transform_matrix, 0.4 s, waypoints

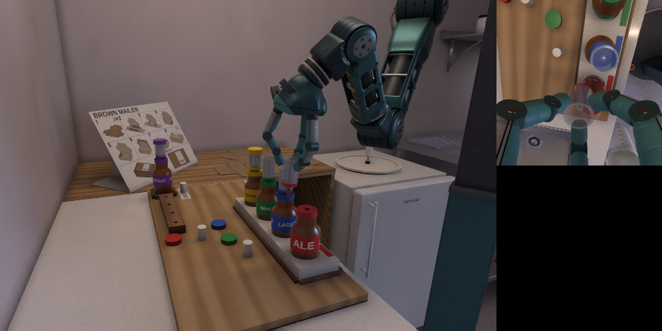R 167 440 1144, 10 7 -99, -78 -61 -12, 25, tips 0 -20 152, 17 10 152, -20 12 152. Base. Camera -162 963 1314, 62 -73 -28, -77 -64 0
matrix: 0.616 -0.781 0.096 0.167 -0.787 -0.612 0.074 0.440 0.001 -0.122 -0.993 1.144; gripper: 0.025; thumb: 0.000 -0.020 0.152; index: 0.017 0.010 0.152; middle: -0.020 0.012 0.152
base: 0.000 0.000 0.000

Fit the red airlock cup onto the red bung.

matrix: 0.642 -0.761 0.094 0.124 -0.766 -0.638 0.077 0.439 0.001 -0.122 -0.993 1.137; gripper: 0.009; thumb: 0.000 -0.002 0.144; index: -0.005 -0.001 0.139; middle: 0.006 0.002 0.138
